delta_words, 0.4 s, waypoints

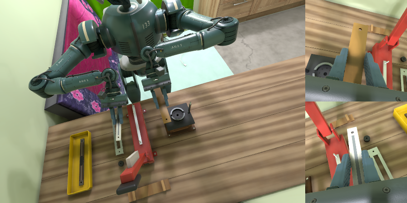R -240 608 271, 4 64 -77, -100 -1 -6, 21. L -33 544 307, 18 66 -73, -97 0 -23, 30. Base. Camera 803, -11 85 51, 99 13 0

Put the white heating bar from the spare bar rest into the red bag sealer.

R right 62 down 56 away 5 tipnear 6 ccw 10 tipright 1 close 9 L right 0 tipaway 0 close 8 B500500500
